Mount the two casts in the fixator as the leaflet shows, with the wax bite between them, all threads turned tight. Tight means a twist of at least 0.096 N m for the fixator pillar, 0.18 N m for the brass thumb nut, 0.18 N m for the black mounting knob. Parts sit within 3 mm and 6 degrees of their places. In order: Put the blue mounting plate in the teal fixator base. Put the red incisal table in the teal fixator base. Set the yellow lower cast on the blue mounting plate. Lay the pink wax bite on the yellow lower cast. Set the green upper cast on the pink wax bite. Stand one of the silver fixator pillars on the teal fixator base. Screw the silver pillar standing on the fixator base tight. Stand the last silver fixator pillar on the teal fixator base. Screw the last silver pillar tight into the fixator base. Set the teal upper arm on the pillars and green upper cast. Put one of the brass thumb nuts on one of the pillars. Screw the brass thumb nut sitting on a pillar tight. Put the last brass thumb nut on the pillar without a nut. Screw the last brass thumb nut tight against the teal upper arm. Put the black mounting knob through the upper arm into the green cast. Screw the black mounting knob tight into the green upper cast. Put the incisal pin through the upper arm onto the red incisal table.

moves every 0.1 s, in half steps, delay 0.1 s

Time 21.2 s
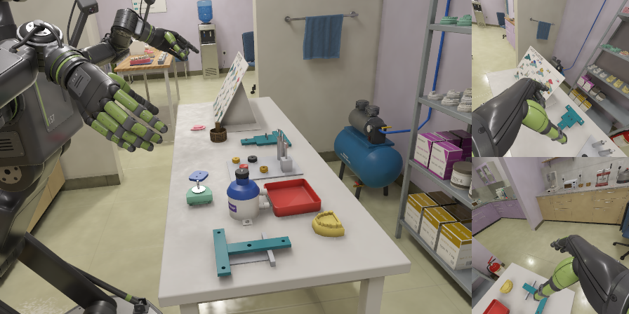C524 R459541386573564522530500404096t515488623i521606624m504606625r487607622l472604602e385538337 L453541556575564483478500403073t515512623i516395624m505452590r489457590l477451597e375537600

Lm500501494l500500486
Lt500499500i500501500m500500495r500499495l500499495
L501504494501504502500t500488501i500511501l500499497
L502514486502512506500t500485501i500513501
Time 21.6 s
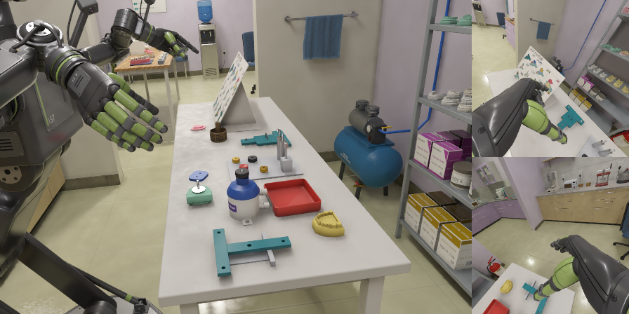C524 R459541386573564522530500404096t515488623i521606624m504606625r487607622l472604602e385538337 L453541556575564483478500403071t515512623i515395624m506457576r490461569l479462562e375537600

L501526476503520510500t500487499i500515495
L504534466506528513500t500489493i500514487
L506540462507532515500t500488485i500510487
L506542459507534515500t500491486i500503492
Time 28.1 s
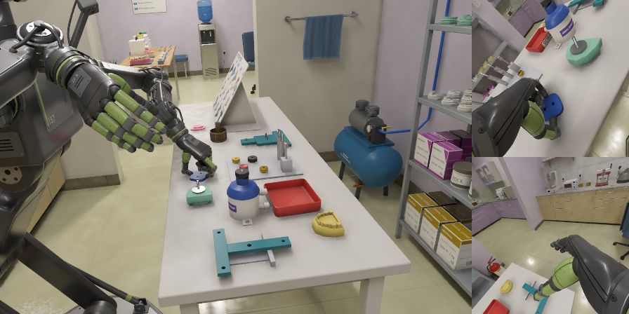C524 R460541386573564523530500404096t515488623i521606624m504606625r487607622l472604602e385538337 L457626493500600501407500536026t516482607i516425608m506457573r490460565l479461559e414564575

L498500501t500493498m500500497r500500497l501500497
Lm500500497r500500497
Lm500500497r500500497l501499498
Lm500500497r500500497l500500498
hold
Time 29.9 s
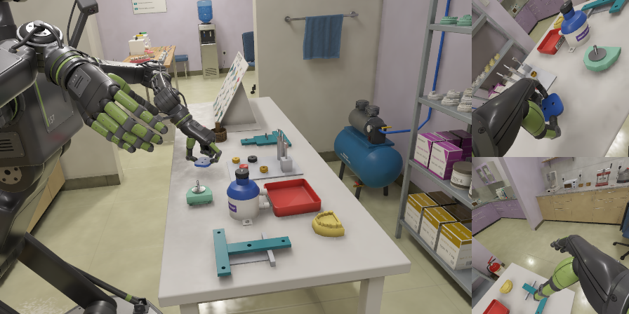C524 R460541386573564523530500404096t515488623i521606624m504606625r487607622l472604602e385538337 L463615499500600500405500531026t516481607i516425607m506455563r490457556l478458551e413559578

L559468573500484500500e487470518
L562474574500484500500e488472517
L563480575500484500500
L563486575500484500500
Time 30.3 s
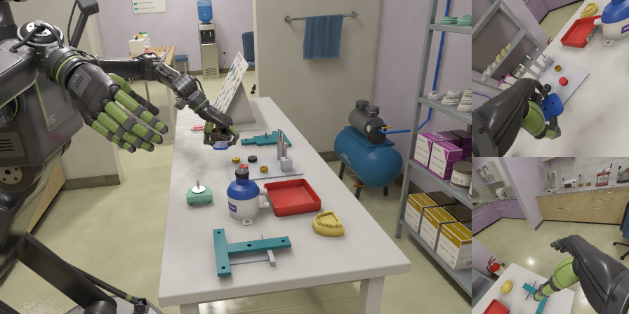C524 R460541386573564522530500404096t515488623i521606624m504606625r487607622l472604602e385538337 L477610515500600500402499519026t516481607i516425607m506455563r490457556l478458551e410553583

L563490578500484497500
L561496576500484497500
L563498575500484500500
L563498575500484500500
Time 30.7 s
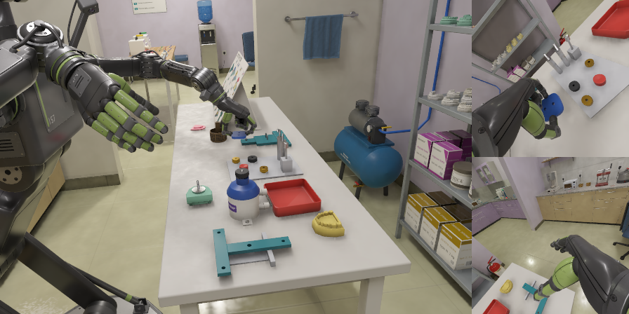C524 R460541386573564522530500404096t515488623i521606624m504606625r487607622l472604602e385538337 L491609532500600500400500506026t516481607i516425607m506455563r490457556l478458551e408551584

L564496577499484498500
L563498575502484499500e522492482
L562502574502484499500
L560508572500484497500
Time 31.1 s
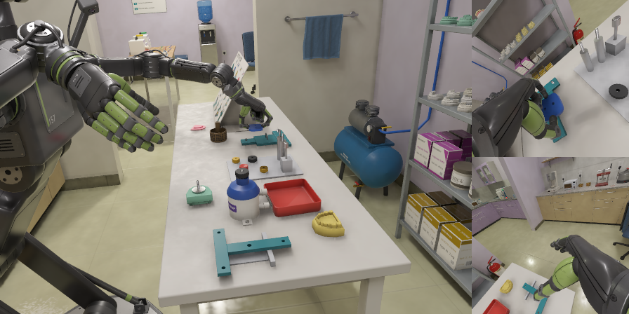C524 R460541386573564522530500404096t515488623i521606624m504606625r487607622l472604602e385538337 L506609549499600500400499494026t516481607i516425607m506455563r490457556l478458551e412551581

L544522555500488500500
L520536525500494500500
L504534505
L497516500
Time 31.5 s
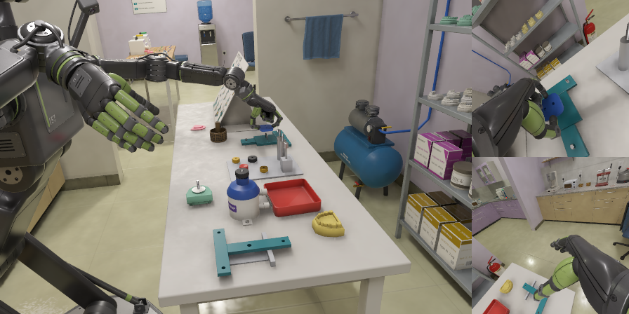C524 R460541386573564522530500404096t515488623i521606624m504606625r487607622l472604602e385538337 L514615559499600500401499487026t516481607i516425607m506455563r490457556l478458551e417553576

hold
hold
hold
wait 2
L499498498
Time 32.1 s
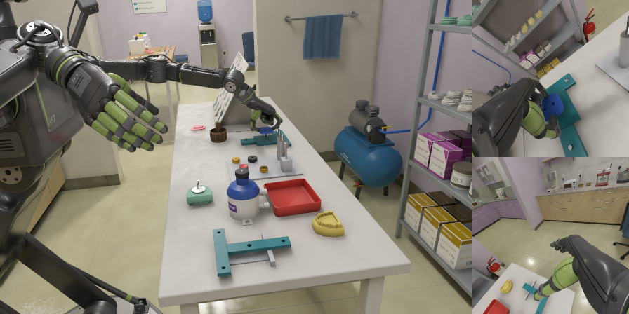C524 R460541386573564522530500404096t515488623i521606624m504606625r487607622l472604602e385538337 L514616559499600500401499487026t516481607i516425607m506455563r490457556l478458551e417554576

hold
hold
L497498500
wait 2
L497500500
L498502501500500497500
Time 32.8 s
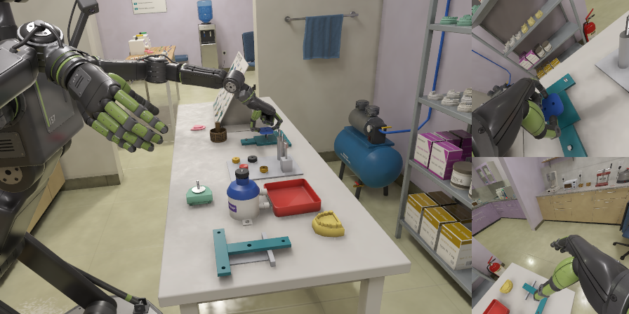C524 R460541386573564522530500404096t515488623i521606624m504606625r487607622l472604602e385538337 L514616558499600500401500487026t516481607i516425607m506455563r490457556l478458551e417554575

L500504500
L500506500502500499500
L497508500502500499500
L497508500
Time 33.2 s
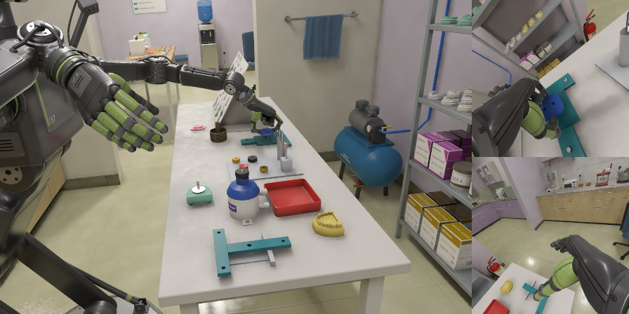C524 R460541386573564522530500404096t515488623i521606624m504606625r487607622l472604602e385538337 L514618558501600501401501487026t516481607i516425607m506455563r490457556l478458551e417555575

L498508501
L500508500
L497506500
L497506500
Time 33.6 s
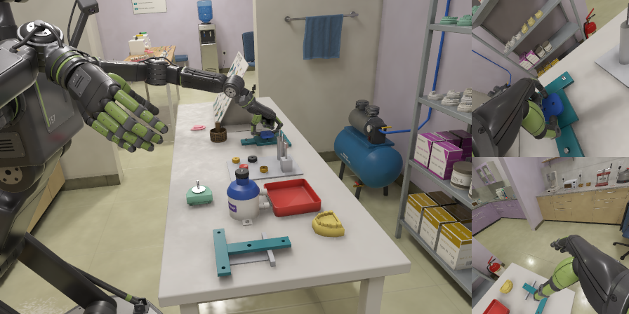C524 R460541386573564522530500404096t515488623i521606624m504606625r487607622l472604602e385538337 L514620558501600501401501487026t516481607i516425607m506455563r490457556l478458551e417556575

L498508501
L497508500
L497508500
L498508501
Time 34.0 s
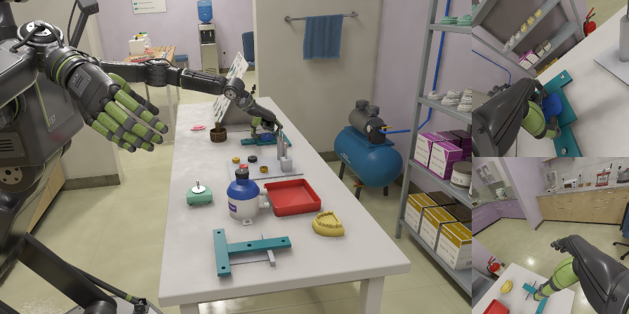C524 R460541386573564522530500404096t515488623i521606624m504606625r487607622l472604602e385538337 L514622558501600501401501487026t516481607i516425607m506455563r490457556l478458551e417557575

L498506501
L497502500
hold
L498498501
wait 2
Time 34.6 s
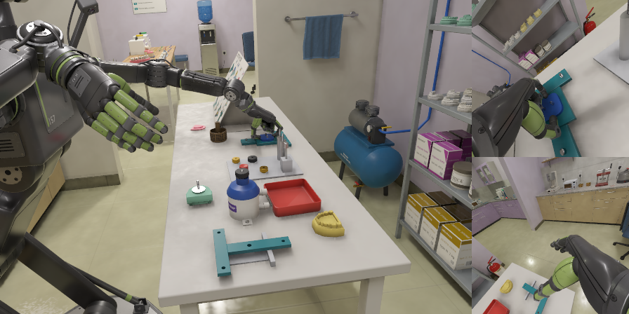C524 R460541386573564522530500404096t515488623i521606624m504606625r487607622l472604602e385538337 L514623558501600501401501487026t516481607i516425607m506455563r490457556l478458551e417558574

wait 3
Lt500494499i501506499
Lt500497500i501503500
Lt500501500i500499500
Lt499503501i500498500
Lt500504502i499496502
hold
hold
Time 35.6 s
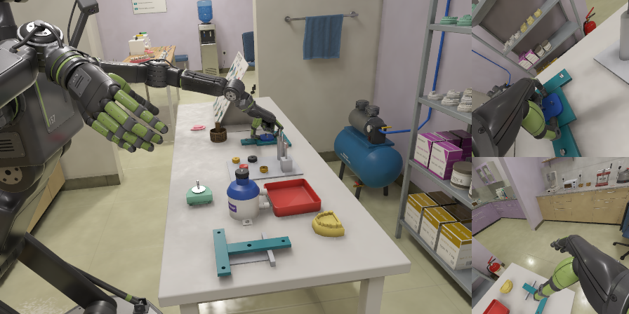C524 R460541386573564522530500404096t515488623i521606624m504606625r487607622l472604602e385538337 L514623558501600501401501487030t516484608i516421609m506455563r490457556l478458551e417558574

Lt500502501
L497500500t500502501
L497470500t500503502
L494428499
L496430501t500501500m500501504r500502504l500502503
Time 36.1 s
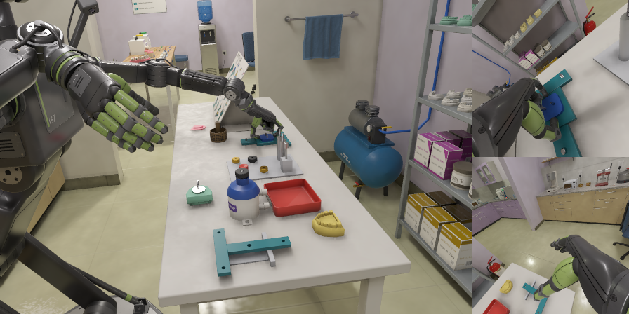C524 R460541386573564522530500404096t515488623i521606624m504606625r487607622l472604602e385538337 L514621558501600501401501487033t516486609i516420610m506455563r490457556l478458551e417557575

L497468500m500502507r500501503l500501503
Lm500501508r500502507l501502506
Lm500500506l501500504
Lm500499504r500500503l500500503
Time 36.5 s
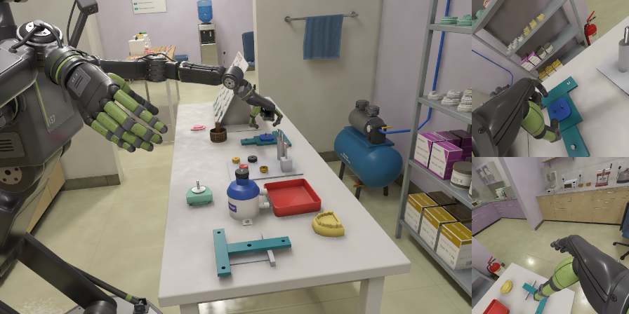C524 R459541386573564522530500404096t515488623i521606624m504606625r487607622l472604602e385538337 L514612558501600501401501487033t516486609i516420610m506457569r490459560l478460554e416553576

Lt500500502i500498503
Lt501505508i499492510
Lt501514514i499483514m500500501r500500501
Lt499521511i500482510r500500502l501500501
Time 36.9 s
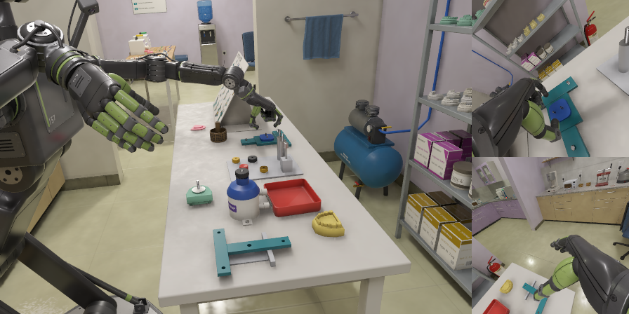C524 R460541386573564522530500404096t515488623i521606624m504606625r487607622l472604602e385538337 L514612558501600501401501487036t516488612i515417614m506456573r490459563l478460557e416553576

Lt499518505i501487504r500501503
Lt501511501i501493500r500500502
Lt499504500i500496499r500501501l500501501
Lt499502500
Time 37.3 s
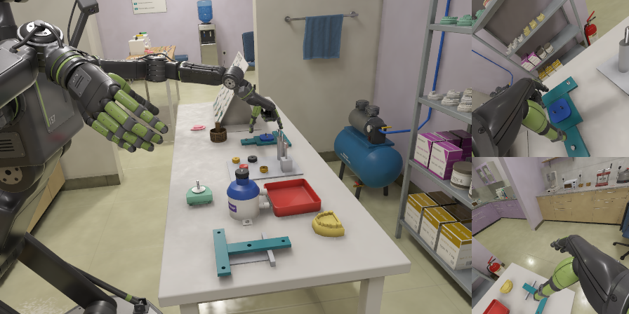C524 R460541386573564522530500404096t515488623i521606624m504606625r487607622l472604602e385538337 L514612558501600501401501487069t516510623i515396624m506456574r490459566l479460558e416554576

Li500498499
L497496500t500495501i500504501
L495484494499498498500t500488501i500512501l501500501
L490470485496496495500t500485501i500510500
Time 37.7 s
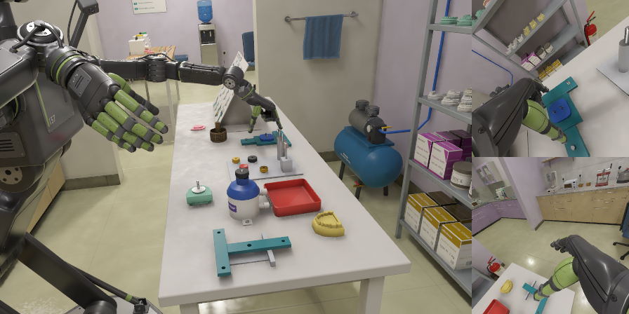C524 R460541386573564522530500404096t515488623i521606624m504606625r487607622l472604602e385538337 L514612558501600501401501487067t515510624i515400625m506456574r490460566l478461559e416553576

L476472458491492492500t500488500i500507499
L464484429486486488500t500489500i500508499
L458492416480482485500t500488500i500511500
L458492413479482483500t500488500i500512500e485514510
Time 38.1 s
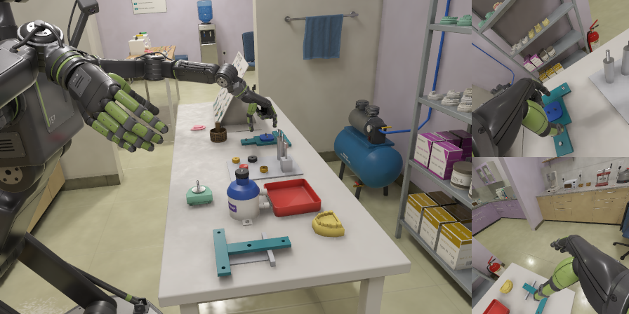C524 R460541386573564522530500404096t515488623i521606624m504606625r487607622l472604602e385538337 L510608549507600495402506480044t515494625i515412625m506456574r490460566l479461560e413553580

L458492413477484485500t500498500i500502500e489514506
L458492413476484483500t500501500i500502500e494522499
L458494416476484483500t500498500i500503500e496530495
L458492416476484483500e501532489
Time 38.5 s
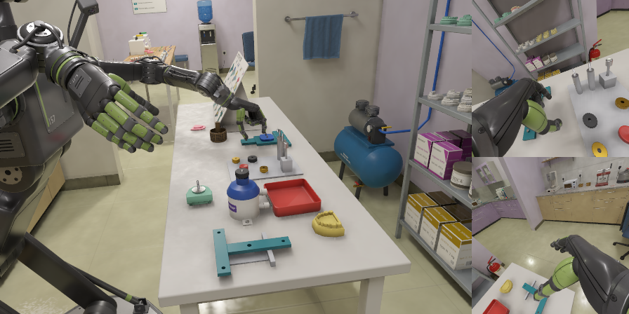C524 R460541386573564522530500404096t515488623i521606624m504606625r487607622l472604602e385538337 L501606529522596481407514466033t515486625i515421626m506456574r490460566l479461560e410557581

L460494419477486490500t500496500e509528482
L465494425479486499500t500496499i500505499l500500499
L472500433483486514500t500499500i500501500l500501500
L476508442489488524500
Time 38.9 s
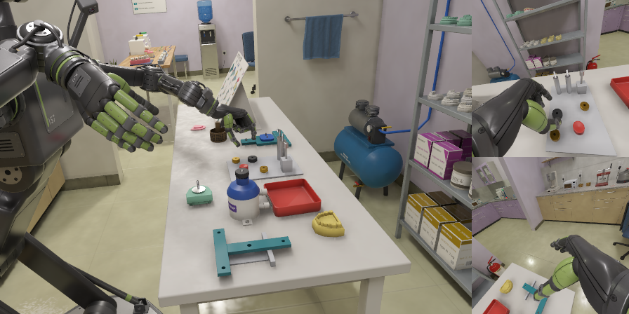C524 R460541386573564522530500404096t515488623i521606624m504606625r487607622l472604602e385538337 L493604510532589468413514453026t515482624i515425625m506456574r490460566l479461560e412564577

L484522461492492519500
L493536485
L497530500l500499500
hold
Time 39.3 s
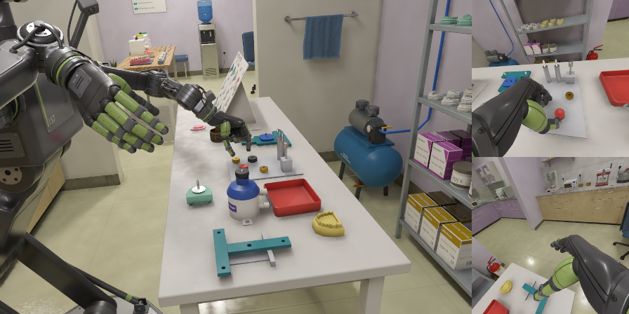C524 R460541386573564523530500404096t515488623i521606624m504606625r487607622l472604602e385538337 L490609501523590464415501447026t515482625i515425626m506456574r490460566l479462560e417567571

hold
hold
L498498501
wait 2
L498498504
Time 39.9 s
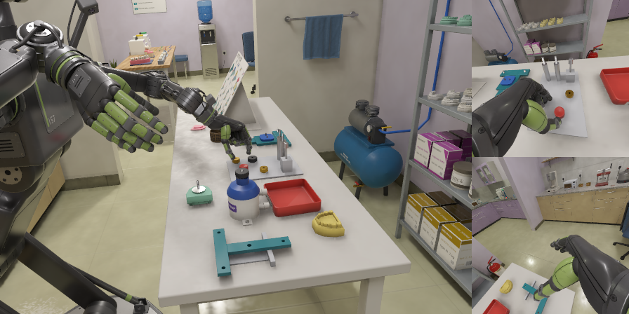C524 R460541386573564523530500404096t515488623i521606624m504606625r487607622l472604602e385538337 L490611501523590464415501447026t515482625i515425626m506456574r490460566l479461560e417568571

hold
hold
hold
L500510497501500502500
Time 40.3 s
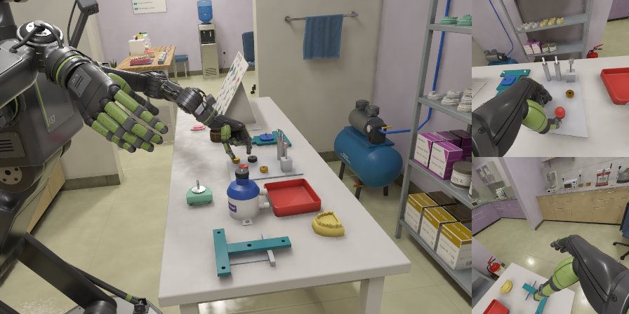C524 R460541386573564522530500404096t515488623i521606624m504606625r487607622l472604602e385538337 L490611502523590464415501447026t515482625i515425626m506456574r490460566l479461560e416568571

L502522493
L505530491e506508488
L505532491498500501500
L504528492
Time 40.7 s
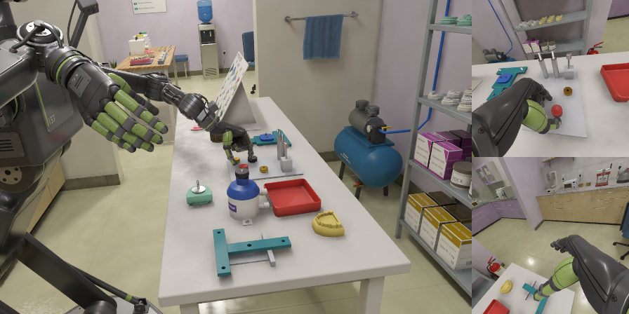C524 R460541386573564522530500404096t515488623i521606624m504606625r487607622l472604602e385538337 L491616500522591465415500447026t515482625i515425626m506456574r490460566l479461560e417569569

L501524494
L500512497
hold
hold
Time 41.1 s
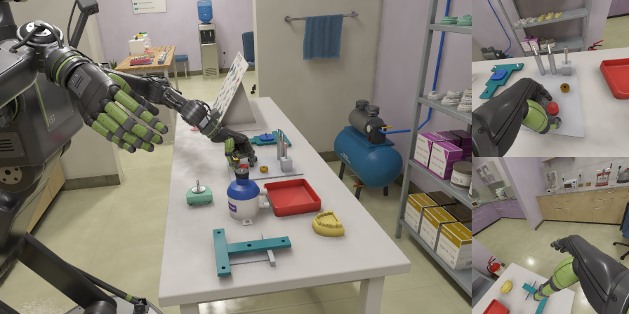C524 R460541386573564523530500404096t515488623i521606624m504606625r487607622l472604602e385538337 L492621498522591464415500447026t515482625i515425626m506456574r490460566l479461560e418571567

hold
Lt500495500i500505500
hold
Lt500495500i500506500
Lt499495500i499506500
Lt499495500i500506500
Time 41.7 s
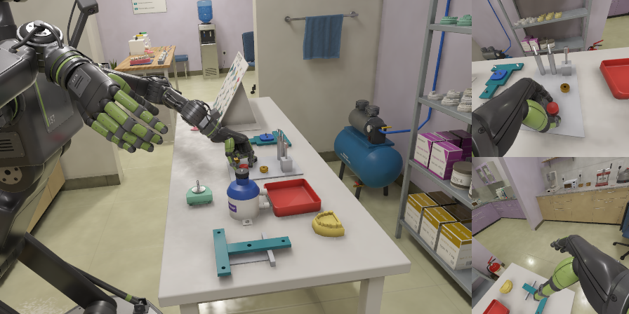C524 R460541386573564522530500404096t515488623i521606624m504606625r487607622l472604602e385538337 L492621498522591464415499447020t516478625i515430626m506456574r490460566l479461560e418571567

Lt499495500i500506500
Lt499494500i500506500
Lt499495499i500504499
Lt500489497i502510497m500500498r500499498l500500498
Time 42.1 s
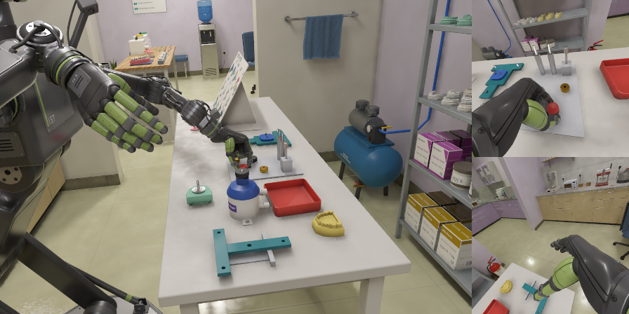C524 R460541386573564523530500404096t515488623i521606624m504606625r487607622l472604602e385538337 L492621498522591464415499447014t516475625i515435626m506456574r490460566l479461560e418571567

Lt501483495i503516495m500500497r500500497
Lt500487496i502512496m500500497r500500497l501500497
Lt499492498i500508498m500500497r500500497
Lm500500497r500500497l501499498
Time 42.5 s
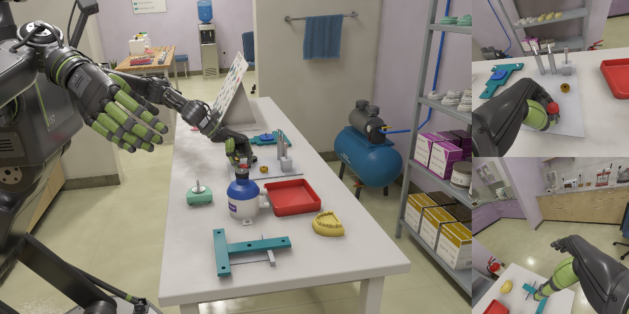C524 R460541386573564523530500404096t515488623i521606624m504606625r487607622l472604602e385538337 L492621498522591464415499447012t516473624i516436626m506456571r490460563l479461557e418571567

Lm500500497r500500497l500500498
Lt500491498i501509497m500500497r500500497l500500498
L497492503t500492498i501508497m500500497l500500498
L497482503m500500497r500499498l500499498
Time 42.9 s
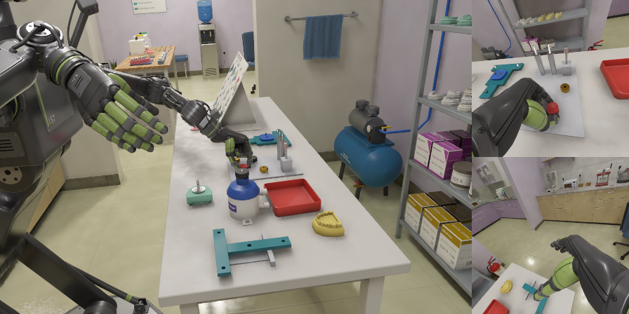C524 R460541386573564523530500404096t515488623i521606624m504606625r487607622l472604602e385538337 L492621498522591464415500447013t515474624i515436626m506456568r490460560l479460555e418571567

L498470504500498497500t501492498i501508498m500500497l500499498
L498460510499492496500
L498458522498484494500m500499499r500499499l500499499
L498464542498476488500e493490516
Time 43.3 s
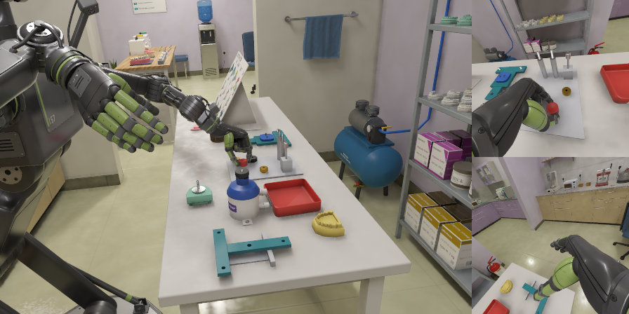C524 R460541386573564523530500404096t515488623i521606624m504606625r487607622l472604602e385538337 L492615499524590465417501445013t515474624i515436625m506456564r490459558l478459552e418570568

L498472555497470487500
L498476561496468485500r499499499
L496482562496468485500
L499486562496468485500
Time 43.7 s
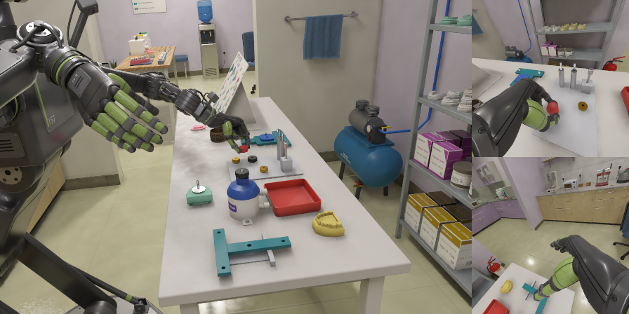C524 R460541386573564523530500404096t515488623i521606624m504606625r487607622l472604602e385538337 L492609510540587470431507428013t516473624i515436625m506455564r490458557l478458552e415569572

L499490562497468487500e486502514
L499494562497468490500e487500513
L500496564496468495500e492498509
L503496564497468505500
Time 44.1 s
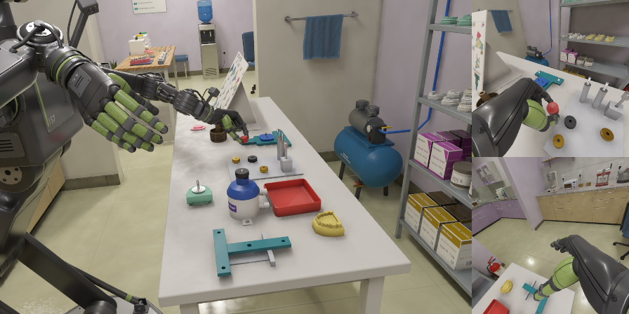C524 R460541386573564522530500404096t515488623i521606624m504606625r487607622l472604602e385538337 L493606525554581479451510413013t516473624i515436625m506455564r490458557l478458552e411570575

L502496563496468511500
L502496563496468514500
L502498563496468514500
L504496563496468514500
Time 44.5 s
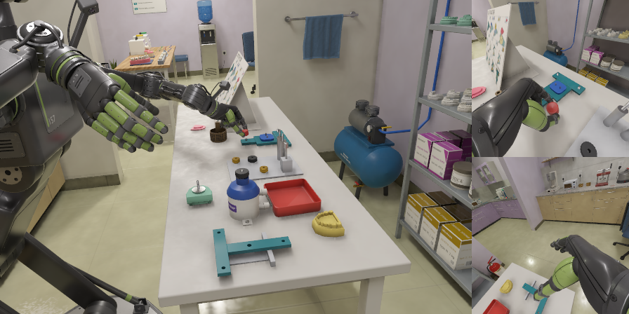C524 R460541386573564522530500404096t515488623i521606624m504606625r487607622l472604602e385538337 L494606539553584490474505404013t516473624i515436625m506455564r490458557l478458552e411569576

L504500563496468514500e512490493
L504508559496468514500e514490492
L502522544496474511500
L499536521498488507500
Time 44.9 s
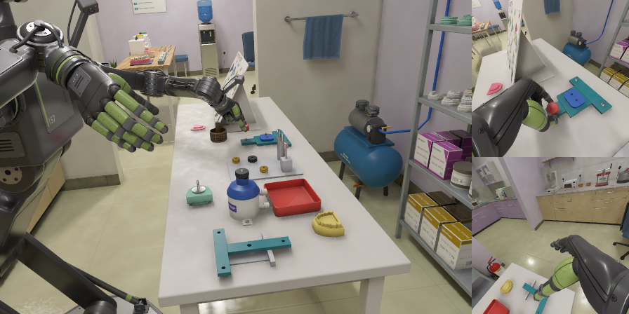C524 R460541386573564522530500404096t515488623i521606624m504606625r487607622l472604602e385538337 L495607553545589500498501400013t516473624i515436625m506455564r490458557l478458552e413567575

L498534507
L498516501
hold
hold
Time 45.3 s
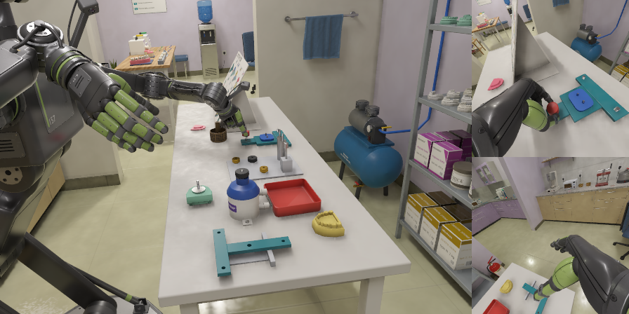C524 R460541386573564522530500404096t515488623i521606624m504606625r487607622l472604602e385538337 L495614556542591501503500400013t516473624i515436625m506455564r490458557l478458552e413569574

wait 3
L498500501502498499500
L498504501503498500500
L500508500503500500500
L500508500503500500500
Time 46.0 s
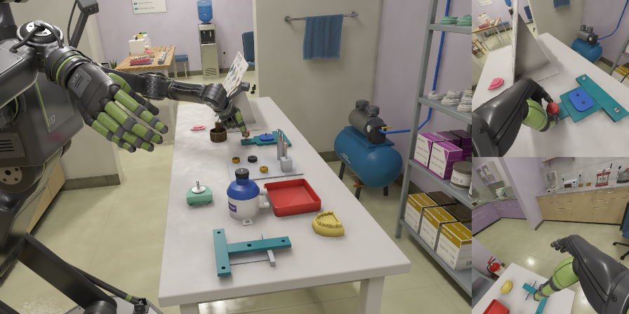C524 R460541386573564522530500404096t515488623i521606624m504606625r487607622l472604602e385538337 L495614556542591502504501400013t516473624i515436625m506455564r490458557l478458552e414570573

L498508501
L498508501
L498508501
L497508500
